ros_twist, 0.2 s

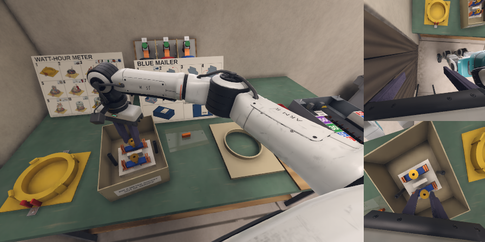R 515 42 74, 0 0 -100, 58 81 0, 36. L 139 506 413, 0 0 -100, 0 -100 0, 128. Base. Head -20 44. Camera 147 -28 490, 68 -25 -69, -34 -94 0

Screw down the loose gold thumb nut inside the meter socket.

right_twist: {linear: {x: 0.001, y: 0.002, z: 0.001}, angular: {x: 0.01, y: 0.04, z: 2.25}}
right_gripper: {position: 0.036}
left_twist: {linear: {x: 0.000, y: 0.000, z: 0.000}, angular: {x: 0.00, y: 0.00, z: 0.00}}
left_gripper: {position: 0.128}
cmd_vel: {linear: {x: 0.000, y: 0.000}, angular: {z: 0.00}}
head: {pan: 0.00, tilt: 0.00}
